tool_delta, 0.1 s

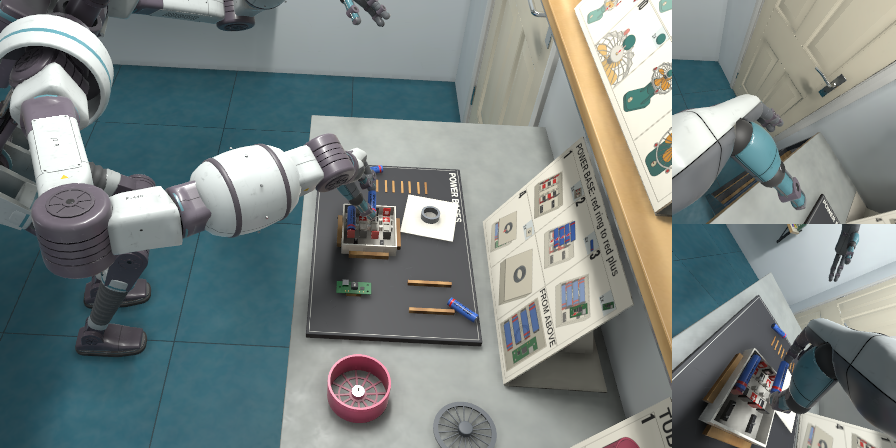R 111 1037 1076, 50 87 0, 5 -3 100, 38, tips 22 17 153, 21 97 154, 8 55 79. L 114 881 1553, 62 46 -63, -51 -37 -77, 119, tips 21 14 152, 30 -130 154, 6 -130 154. Base. Camera 1131, 3 72 69, 100 -4 0

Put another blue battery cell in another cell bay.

R499488518500500500485t501515498i502486498m500500500 L500500500
